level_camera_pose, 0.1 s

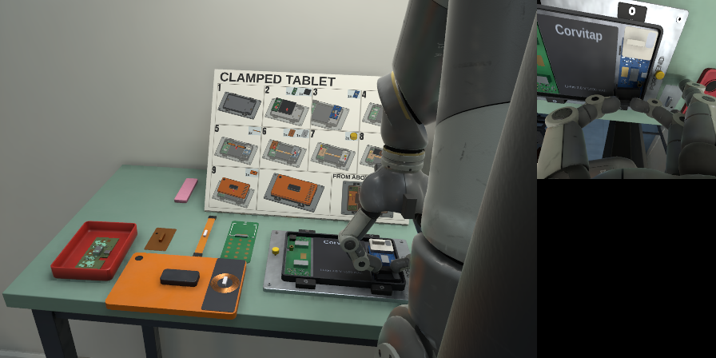R 202 443 552, 0 99 -12, 100 0 -1, 14, tips 0 -22 158, 30 94 177, 0 16 160, -30 94 176. Base. Camera 476, 1 46 89, 100 -2 0
R550611388500599488600500499014t500500500i500500500m500500500r500500500 B500500500

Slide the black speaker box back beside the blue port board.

R551610388499599488600500494000t500506497m500492496
